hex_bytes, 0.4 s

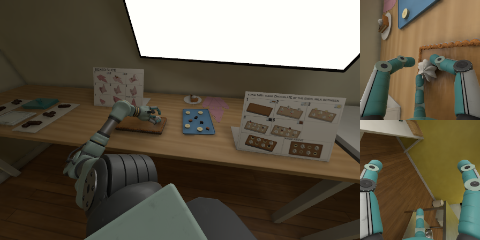R 458 40 -346, 95 29 9, 21 -40 -89, 142, tips 0 -82 147, 71 41 147, -71 41 147. L -144 457 633, 60 59 54, 36 40 -84, 39, tips 0 30 147, 17 -9 144, -28 -17 147. Base. Head 56 37. Camera 512, 0 61 79, 100 0 0

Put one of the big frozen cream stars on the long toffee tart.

8008008008008008000008008008008008008008008008007EA80E812800800800D548008008008008008008037F4800800800800800800
